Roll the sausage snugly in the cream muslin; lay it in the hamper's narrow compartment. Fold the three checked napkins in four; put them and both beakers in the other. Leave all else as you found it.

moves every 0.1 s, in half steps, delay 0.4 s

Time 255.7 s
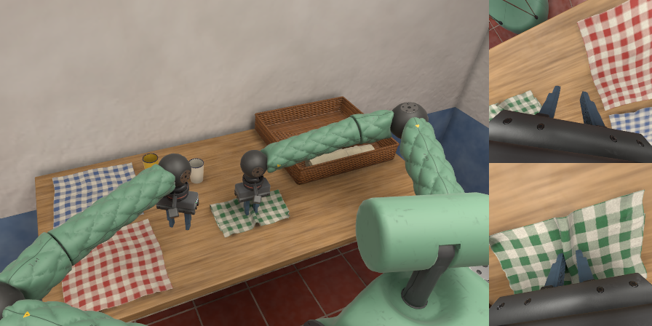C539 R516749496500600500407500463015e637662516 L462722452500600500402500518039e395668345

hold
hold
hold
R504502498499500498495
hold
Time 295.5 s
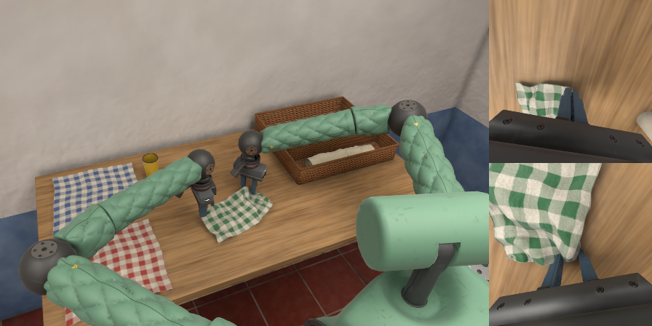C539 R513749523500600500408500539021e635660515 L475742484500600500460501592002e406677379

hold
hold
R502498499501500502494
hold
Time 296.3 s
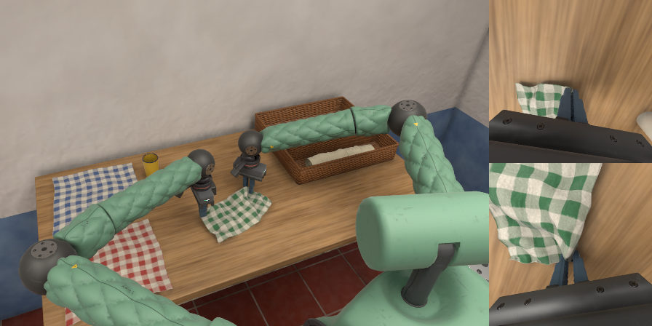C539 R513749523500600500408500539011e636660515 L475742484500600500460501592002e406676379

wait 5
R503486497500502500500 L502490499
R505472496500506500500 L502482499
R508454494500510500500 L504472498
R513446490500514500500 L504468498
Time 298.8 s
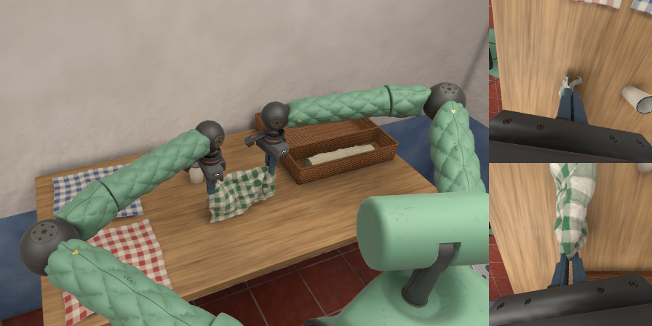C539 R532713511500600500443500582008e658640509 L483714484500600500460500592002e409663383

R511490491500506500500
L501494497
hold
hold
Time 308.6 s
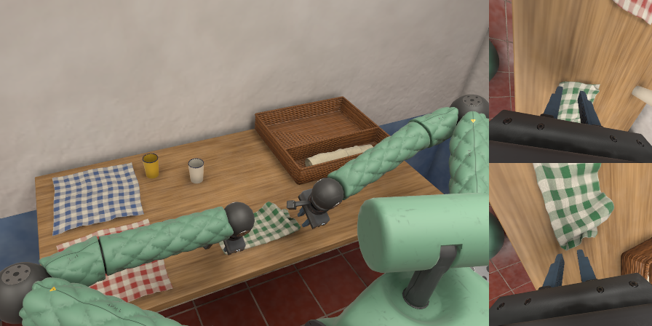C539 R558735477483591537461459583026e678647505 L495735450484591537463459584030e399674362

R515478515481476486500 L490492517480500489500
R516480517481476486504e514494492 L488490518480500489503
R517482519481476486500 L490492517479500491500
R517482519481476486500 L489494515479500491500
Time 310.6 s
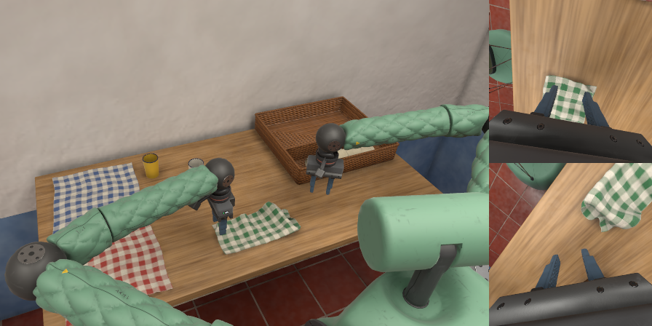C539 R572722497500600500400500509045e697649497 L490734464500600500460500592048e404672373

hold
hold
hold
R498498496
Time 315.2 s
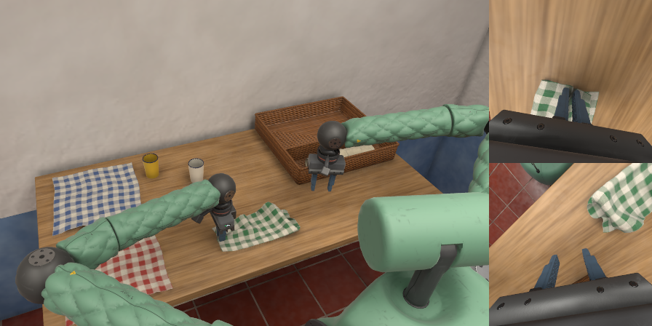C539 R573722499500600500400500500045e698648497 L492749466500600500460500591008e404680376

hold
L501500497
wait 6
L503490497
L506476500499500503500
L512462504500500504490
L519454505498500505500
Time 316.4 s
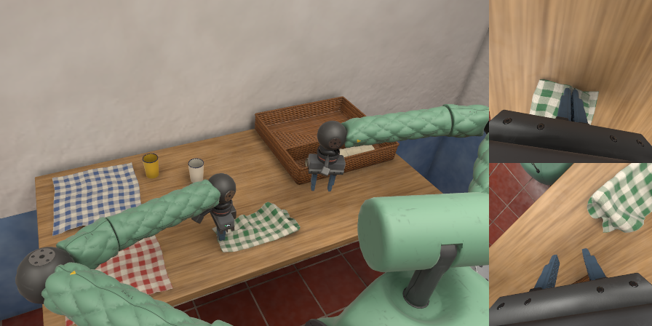C539 R573722499500600500400500500045e698648497 L492749466500600500460500591002e404680376

L526452506496500506500
L531452511497500508500e523468547
L537456515497500508500
L542458517497500508500
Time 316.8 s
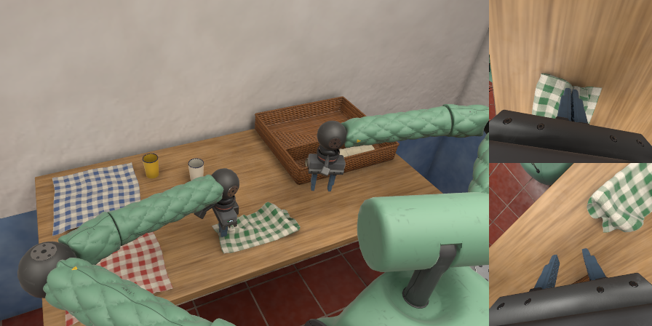C539 R573722499500600500400500500045e698648496 L494743467498600499460500591002e406676379

L544466519496500510500
L546470518496500510500
L549476519496500510500
L550480521496500510500e551478568
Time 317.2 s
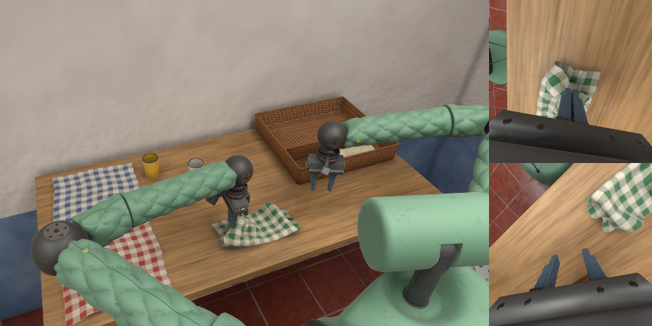C539 R573722499500600500400500500045e698648496 L502734470492600496460500591002e412669389

L552486522496500512500
L550490521496500510500
L530496509
L510498503501500502500
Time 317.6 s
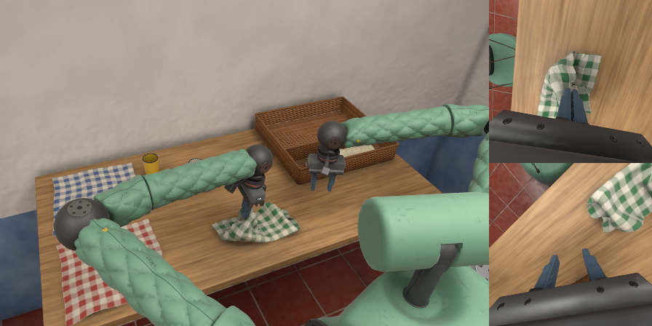C539 R573722499500600500400500500045e698648497 L512729475484598492460501591002e422664403

L498498496
hold
hold
hold
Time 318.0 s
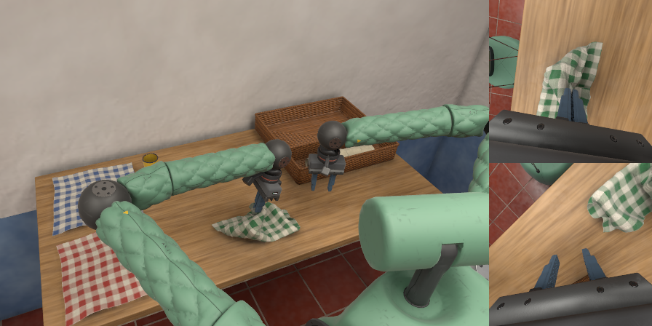C539 R573722499500600500400500500045e697648497 L519728478479597490459500591002e428661410

hold
hold
L499496498500500500500
hold
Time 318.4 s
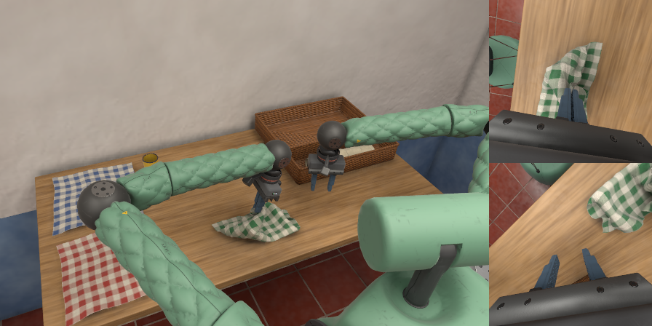C539 R573722499500600500400500500045e698648497 L519728478479597491460500591002e428661411

hold
L491498493501500497500
L477498486503500492500
L459498478507500486500
L446498473508500484500
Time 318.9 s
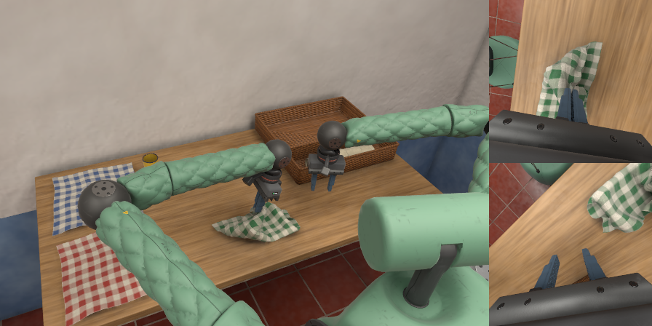C539 R573722499500600500400500500045e698648497 L519728478479597491460500591002e429661411

L443498472509500481500
L446498474509500479500e447528422
L449506476509500479500
L452516477508500482500
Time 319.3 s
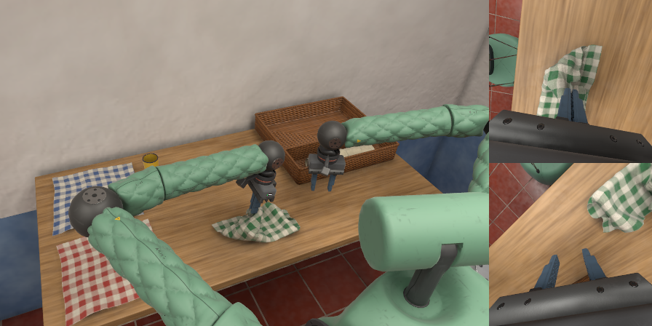C539 R573722499500600500400500500045e697648497 L513728475485599494460500591002e419665400

L454528478508500484500
L459536480508500484500
L466538481508500484500
L472538484508500484500
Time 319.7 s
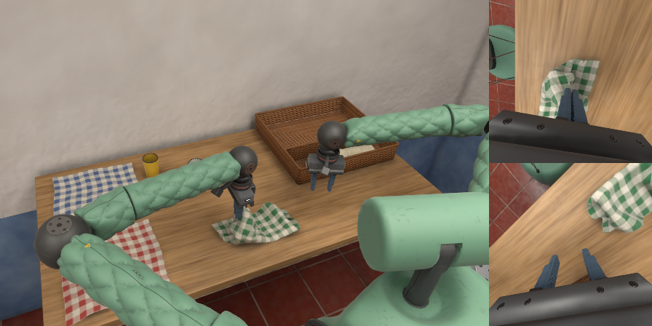C539 R573722499500600500400500500045e698648496 L502729470501600500460500592002e408671382

L478532488507500486500
L481530491506500489500e491528467
L488526492504500490500e495522478
L493520494503500492500
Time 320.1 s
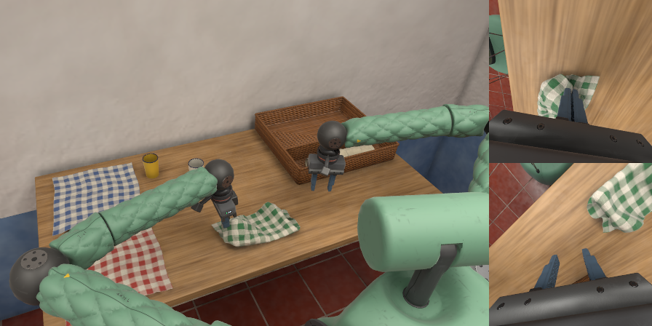C539 R573722499500600500400500500045e698648496 L494737466513599506460500592002e401680368

L496512495
hold
hold
hold
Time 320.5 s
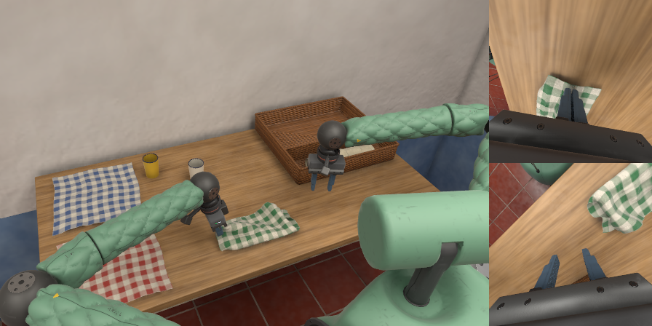C539 R573722499500600500400500500045e698648497 L490744465521597509460500592002e399685361

hold
L499498498502500499531
hold
hold
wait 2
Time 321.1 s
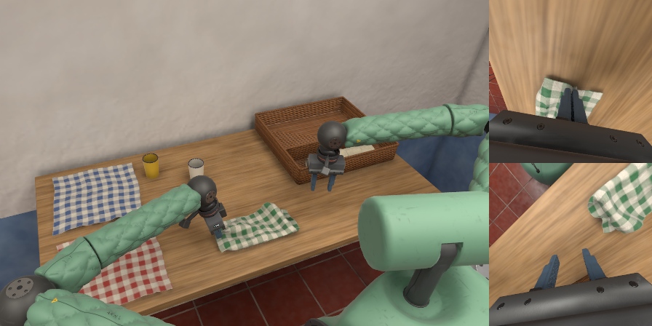C539 R573722499500600500400500500045e698648497 L490745465522597509460500592002e399685361

hold
hold
hold
hold
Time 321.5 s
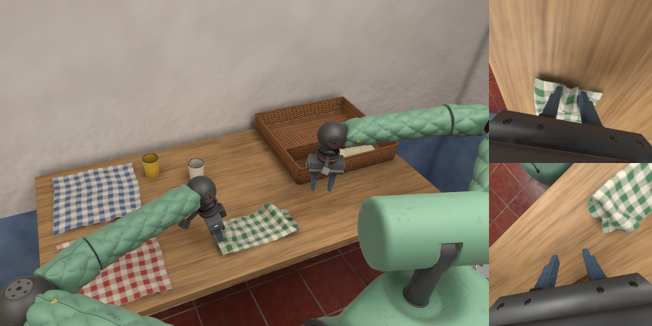C539 R573722499500600500400500500045e698648497 L490745465522597510460500592033e399685361

hold
R502498499 L497484497500500500503
R504498500 L493468494500500500509
R507496501 L490456491
R510496503 L487454490500498500503
R512496504500496500500 L490462491496492502500
R513498505500492500500 L494474496495484504503
R519498509502488499500 L497480499494474507500
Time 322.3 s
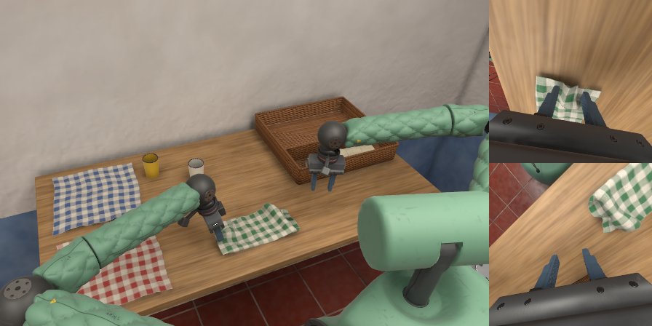C539 R574722499500600500400500500045e699648496 L489741464522597510460500592042e399683359

R522498512502486499503 L499484498491468510500e507478527
R527496513500486500500 L501486497491466510500e510476530
R529496514500486500500 L501486497491466510504
R530496516500486500500 L501490497491466510500
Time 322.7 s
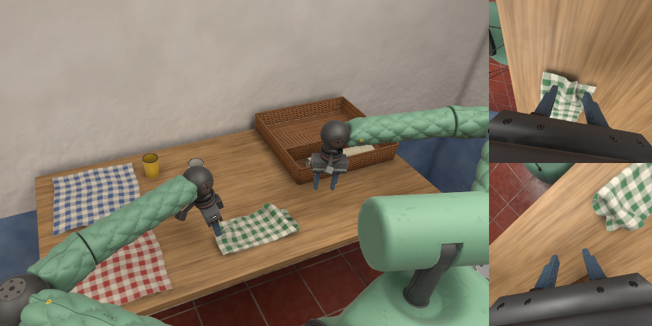C539 R576722501500600500400500496045e702650495 L487734463519598509452501588048e399679359

R526496515500486500500 L499490498491466510500
R525498514500486500500 L499494498491466510500
R522498511500486500500 L501496497491466510503
R518496508502488499500 L501496497492466507500
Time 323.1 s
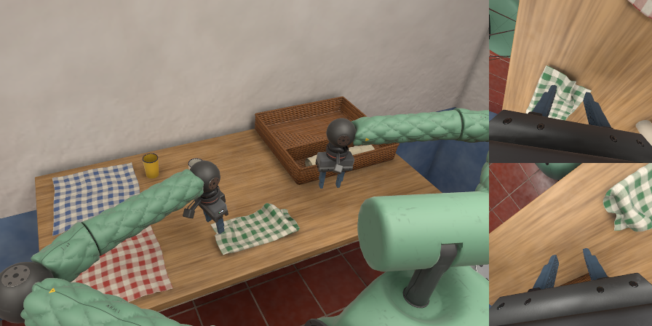C539 R583722504500600500401500486048e708653491 L487732463510599507432502573052e400674364

R516496507502492499500 L501496497495466504500e508494520
R513496505500492500500e501498497 L499496498498464501500
R510496504500494500500e502500499 L499496498500464500500
R510496504500494500500e500500500 L501498497500464500500
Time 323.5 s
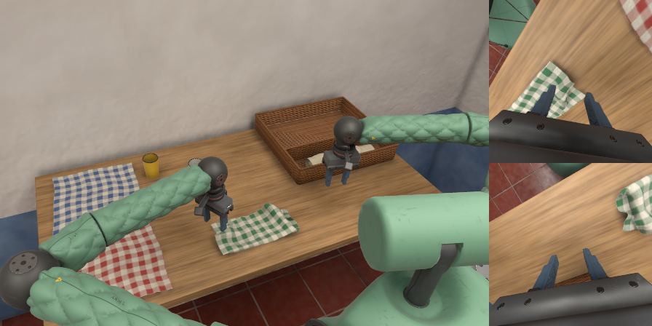C539 R588722507500600500403500475048e712655489 L487731463501600501415500553055e402672370

R512498504500494500500e502504499 L502500499500464500500
R512496504500494500500 L502500499500464500500
R510496504500494500500 L502498499500464500500
R508496503502494499500 L501500497500464500500
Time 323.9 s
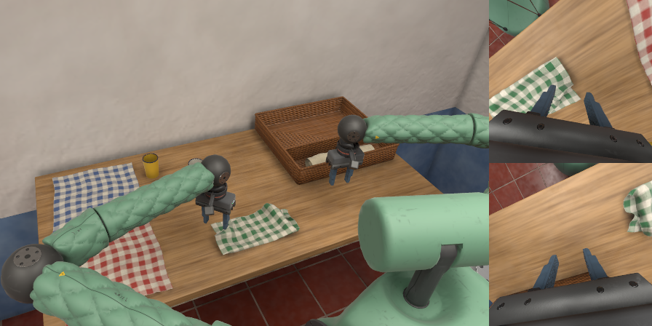C539 R591722509500600500404500470048e715656487 L487730464500600500404500529055e402671370

R507498501502494499500 L501502497500464500500e504500509
R504496500500494500500 L501502497502464499500
R504496500500494500500 L499502498502464499503
R504498500500494500500 L499504498500466500500
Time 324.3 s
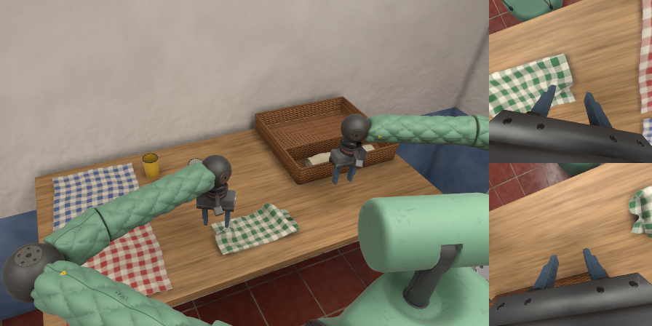C539 R593722511500600500406500466048e717657486 L488731464500600500400500501055e403671371

L499504498500470500500
R501496497500496500500 L501504497500478500500
L501502497500484500500
L499500498500492500500
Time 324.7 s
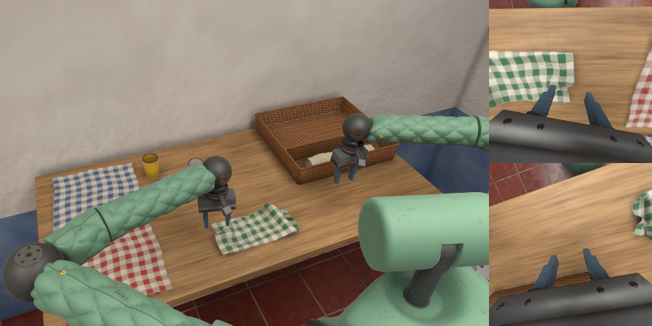C539 R594722511500600500408500462048e718657485 L488732464500600500403500474056e403671371

hold
hold
hold
R491498495500508500500 L500496500500506500500
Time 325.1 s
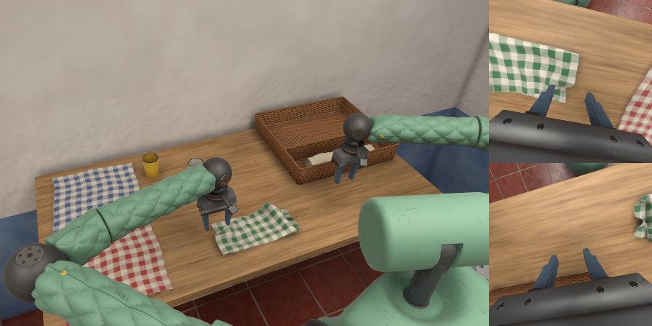C539 R595722511500600500409500459048e718657485 L488733464500600500408500460058e403672371

R482498492500518500500 L499494503500516500496
R471498492500528500500 L498494505500524500500
R466498490500534500500 L497494508500528500495e505498513
R462498487500538500500 L497494510500532500500
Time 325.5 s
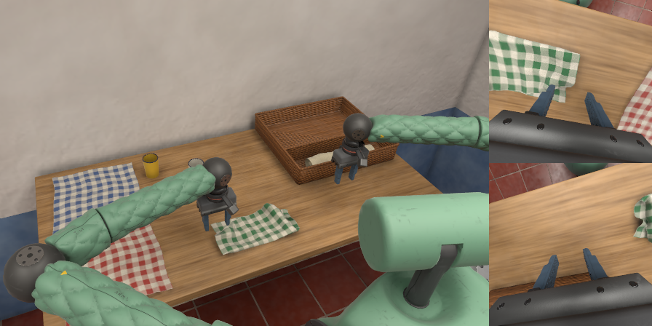C539 R594722511500600500408500462048e717657485 L488733464500600500408500461058e403672372

R462500487500538500497 L497494510500532500500
R462500487502538499500e457482526 L497496508502532499500
R462500487502538499500e454480525 L497496508502532499496
R464500487500538500500e460484523 L497496508500530500500
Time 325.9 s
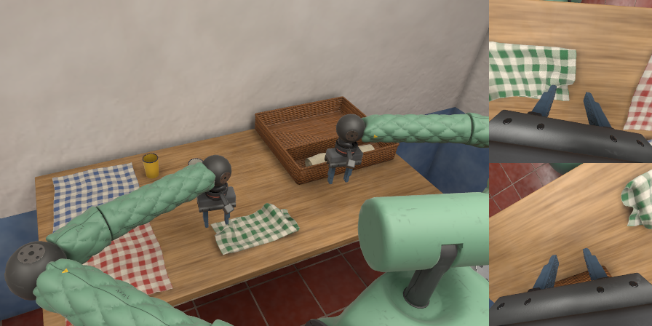C539 R587722510500600500401500485048e711655489 L488732466500600500402500481053e403671373

R465502488500538500500e460488523 L497496508500530500500
R466504490500538500500e455488523 L499496507500532500500
R464504487500538500500 L499498507500532500496
R466502486501538502500 L497496508500532500500
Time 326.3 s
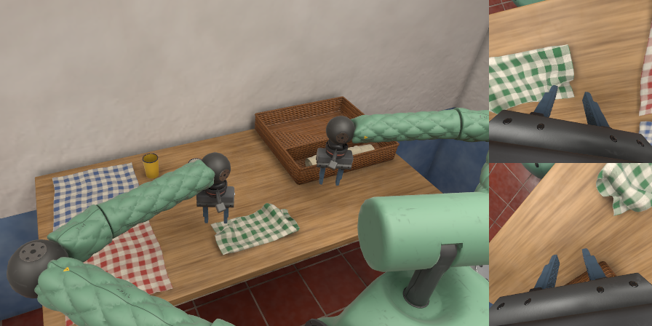C539 R579723507501600500401501513045e704651494 L487732469500600500400500504049e404671374

R467502488501538502497 L497496508502530499500
R467504488500538500500 L498496505502530499500e504504509
R466506486500536500500 L498498505500530500497
R467506488500536500500 L499500507501528502500
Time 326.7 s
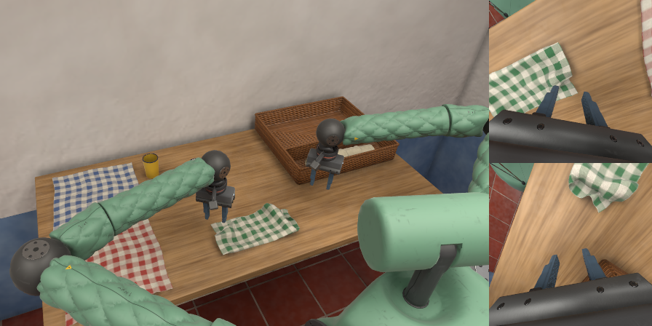C539 R572725506500600500409500541045e696648497 L487732471500600499404500528045e405671375

R469508487500536500497 L499502507501526502500
R469508487500534500500e457492516 L498500505500526500500
R469510487500534500500 L498502505500526500497e504504509
R467512488500536500500 L498506505502526499500
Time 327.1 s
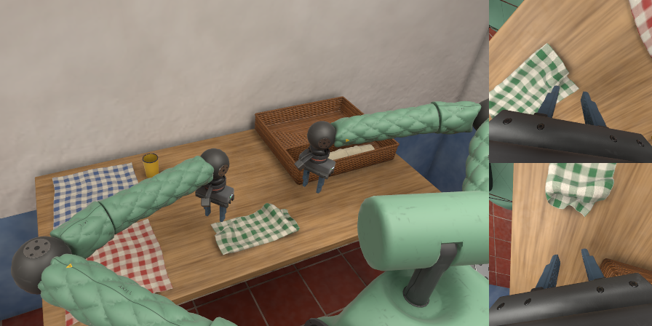C539 R565726504500600500424500564042e689647501 L486732473500600500412500548042e405672376

R469514487500536500497 L498506505500526500500
R469516489503536501500 L497508503500526500500
R469516489503536501500e457498516 L500510504500526500497
R471516486500534500500e454498515 L498510505500526500500
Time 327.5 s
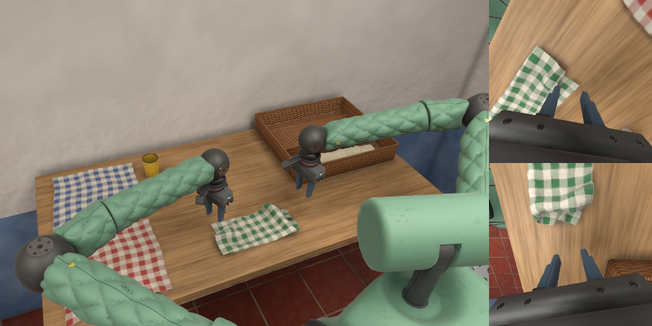C539 R558729501500600499443501582039e681645504 L486733475500600500424500564039e405672377

R471518486500534500500e454502515 L498510505500526500500
R473520487500532500500e459510515 L499512503500524500500
R477516490500528500497e460504512 L499510503502522499500
R484510492500522500500e467504509 L498506501502516499500
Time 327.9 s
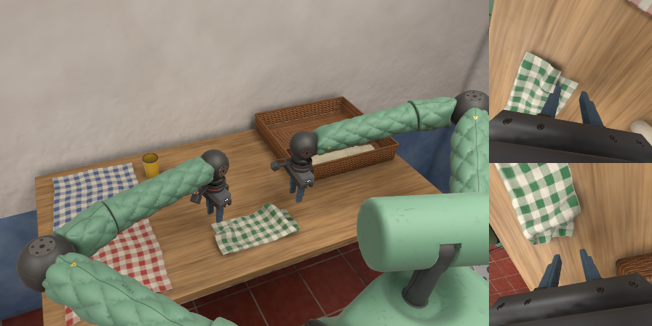C539 R551733499500600500467500594036e673644506 L486736476500600500438500578036e406673379

R488506492500516500500 L500504500500510500500
R493502494 L502500499500506500500
hold
hold
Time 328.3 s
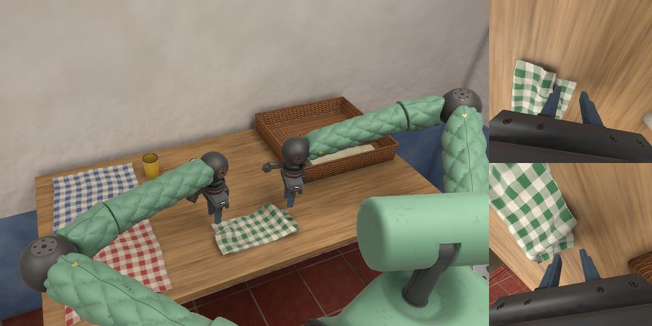C539 R546737498501600500487500599033e666644508 L485738477500600500451500587036e406675379

hold
hold
hold
R500506500 L499506498
R500516500 L499516498
